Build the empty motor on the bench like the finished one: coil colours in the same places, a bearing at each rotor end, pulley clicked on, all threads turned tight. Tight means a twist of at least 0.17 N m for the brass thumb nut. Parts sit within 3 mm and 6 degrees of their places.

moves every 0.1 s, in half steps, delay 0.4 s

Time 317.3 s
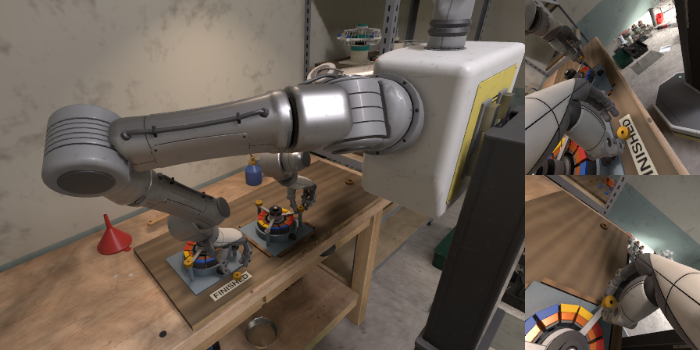C528 R523650469499600500588500547018t516533635i526567635m507568635r489543570e549556510 L471660411500600501426501433039t514477634i525422635m507422636r489457571e436540345

R504498500498604501500t501516495r500500497e564514545
R504498500498604501500t501517494r500501497
R502498499498604501500t501517494r500501497
R503498501499606503500t501517494r500501497e587506546
R503498501499606503500t501516495i498491497r500501498
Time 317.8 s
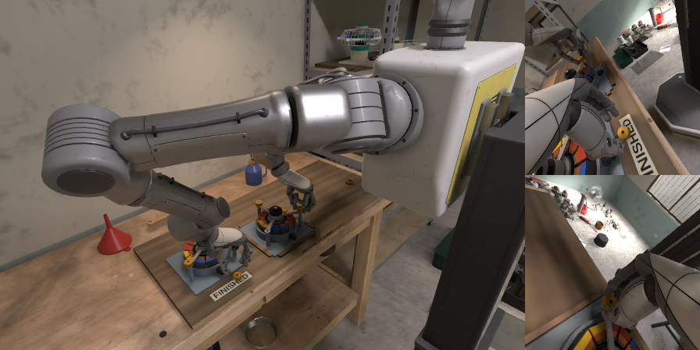C528 R523651469500600501591500458016t516534634i526566635m506567635r489544565e560561519 L471660411500600501426501433039t514477634i525422635m507422636r489457571e436540345

R503498501499604503500t501516495r500501499
R503498501499604503500t501516495r500502499
R503500501499602503500t501516495
R502498499497600504500t501516495
R502498499500600504500t501516495
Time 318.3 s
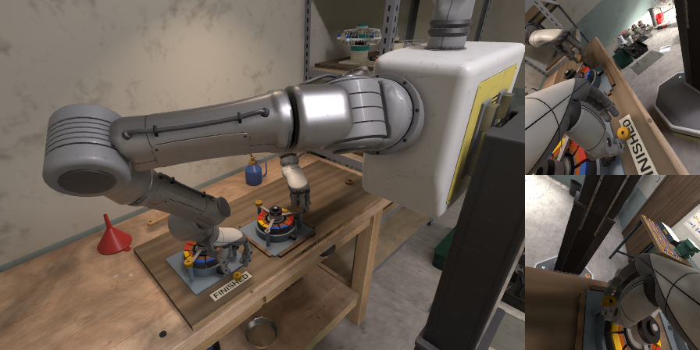C528 R523651469501600501516501401016t516535634i526567636m506567636r489545561e581563530 L471660411500600501426501433039t514477634i525422635m507422636r489457571e436540344

R501498497500602504500t501516495e621640454
R502498499500604504500t501517495
R502498499502606503500t501517495
R500498500502606503500t501517495
R500498500502606503500t501517495
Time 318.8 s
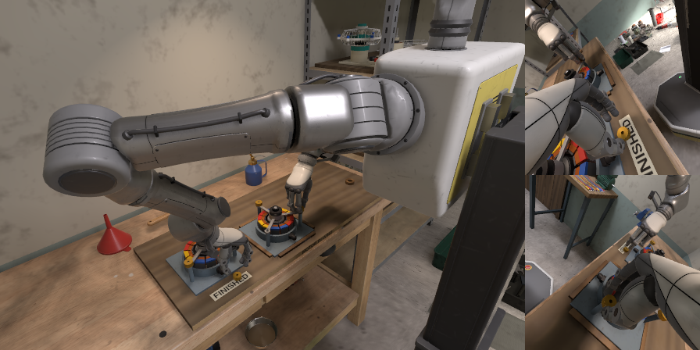C528 R523651469501600500430501428016t516534634i526567635m506566635r489547560e607573534 L471660411500600501426501433039t514477634i525422635m507422636r489457571e436540345

R500498500503604501500t501517494
R500498500503606501500t501517494e465596375
R500498500503606501500t501518494
R501498502503600498500t501518495
R503496501503566498500t501518495m501494497
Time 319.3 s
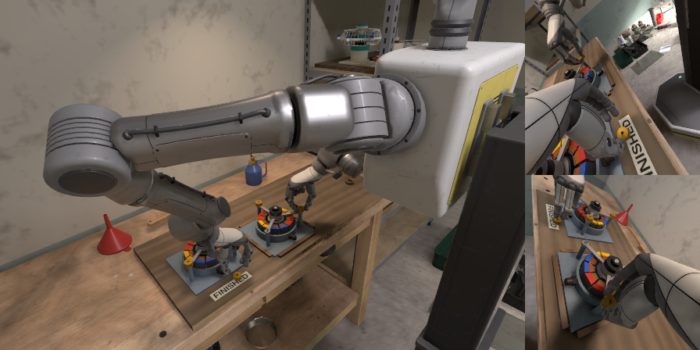C528 R523651469500600499401500517016t516534634i526566635m506566635r489547560e626611509 L471660411500600501426501433039t514477634i525422635m507422636r489457571e436540345

Rt501518495
R503498501502504499500t501518494
Rt501519494i498493498
Rt501515496i499494498m499495498
R502496499502490499500t500505499i499498499m500498499e499492519
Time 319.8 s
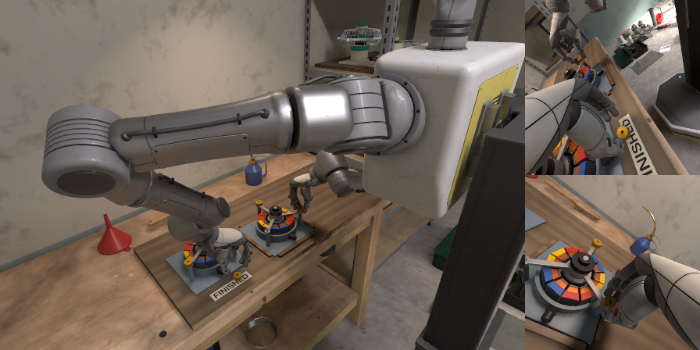C528 R523651469499600500442500581016t516533634i526565635m507566635r489547560e616630479 L471660411500600501426501433039t514477634i525422635m507422636r489457571e436540345

R502496499502478499500t500499500i500500499m501500500
R503498501500446500500i500501500m500501500
R503498501500412500500t500499500m500501500e545444610
R503498498500396500500i500501501
R503498498500392500500t500499500i500502500m500503500e530402632
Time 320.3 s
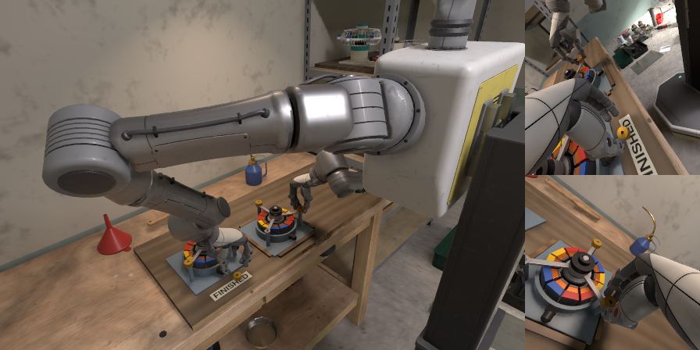C528 R523650469500600500439500579018t515532635i526566635m507566635r489547560e616630479 L471660411500600501426501433039t514477634i525422635m507422636r489457571e436540345

R502498499498392501500t499497500i500504500m500504500
R502496499497392499500
R503496498497392499500t500499500m500502500r500499503
R504496500497392499500i500501500r500497506
R503496501497396499500m500501500r500497507
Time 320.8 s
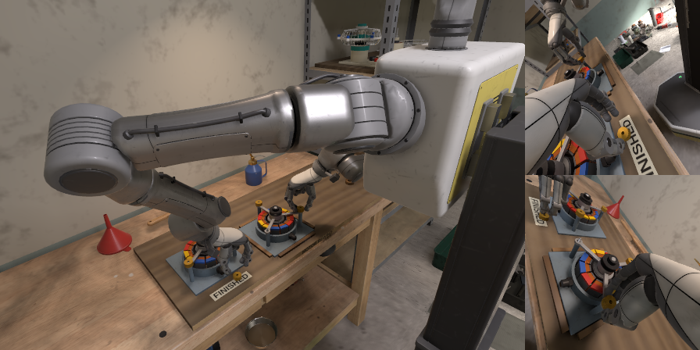C528 R523651469500600502400500509023t515530635i526568635m507569635r489547560e624614505 L471660411500600501426501433039t514477634i525422635m507422636r489457571e436540345

R501496502497398499500i500501500r500498507
R502496503497400499500t500501500e364358527
R502496503499404498500r500500503
R501494497498400497500
R502494495498394497500r500500501
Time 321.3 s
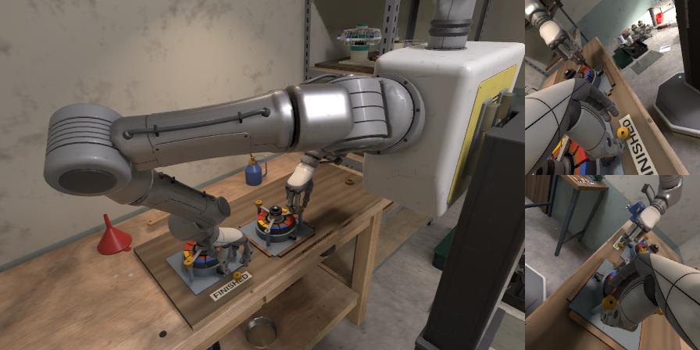C528 R523651468499600502437501423027t515528635i526572635m507572635r489544567e611579532 L471660411500600501426501433039t514477634i525422635m507422636r489457571e436540345

R504494495499392498500
R505496497501392497500
R503498496501392497500e402498447
R503498496501392497500
R503496498503392498500
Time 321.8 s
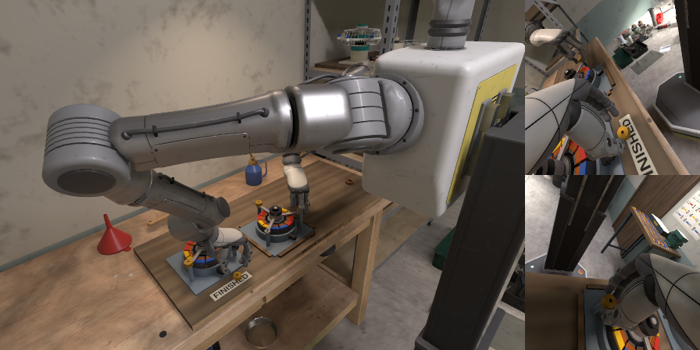C528 R523651469498600500523501403027t515529635i526572636m507572635r489543571e583559532 L471660411500600501426501433039t514477634i525422635m507422636r489457571e436540345

R503498498503392498500e421486443
R503498498502392499500
R503498498502392499500
R504498500503392498500e452480458
R504498500503392498500
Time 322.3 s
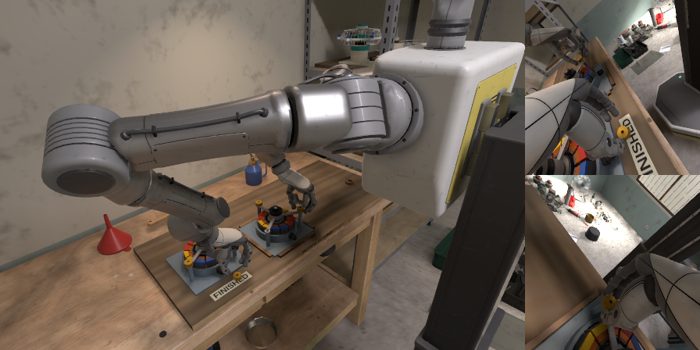C528 R523650469499600500594501465027t515529635i526572636m507572635r489543571e561559520 L471660411500600501426501433039t514477634i525422635m507422636r489457571e436540345

R503498498502420499500
R503498498502462499500
hold
R503498501500498500500
hold
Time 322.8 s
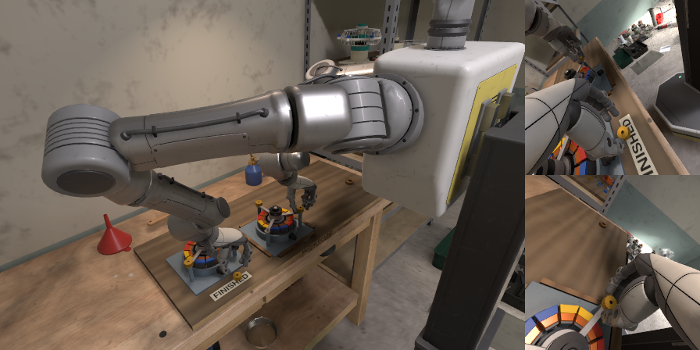C528 R523650469500600500582500557027t515529635i526572636m507572635r489543571e548554509 L471660411500600501426501433039t514477634i525422635m507422636r489457571e436540345

Rt500502500i500499500m500499500
R502498499501504502500t501505500i500496500m500496500
R503498501501510502500t501506500i500495500m500495500
R503498501500516500500t501506500i500494500m500495500
R503498501500520500500t500501500i500495500m500495500
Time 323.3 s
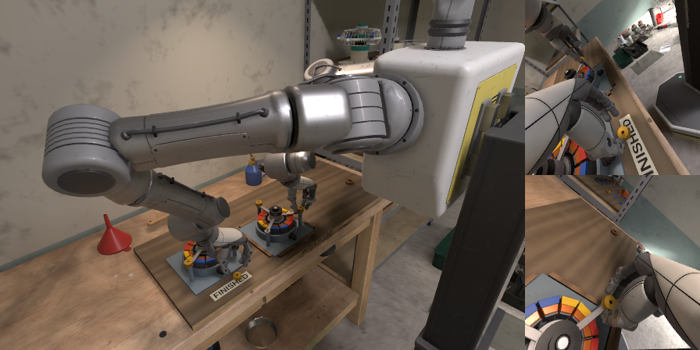C528 R523650469500600500577500564027t515529635i526572636m507572635r489543571e546553508 L471660411500600501426501433039t514477634i525422635m507422636r489457571e436540345

R503498501500542500500t501508498i499497499m499497499r500500499
R503500501500576500500t501515495i498495498m499494497r500500497e522516520
R503500501498598501500t502520493i498494497m499492495
R503498501498606501500t502518494i499493497m500492496r500500497
R504498500498606501500t502518494i499491497m500491496r500500497e553518542
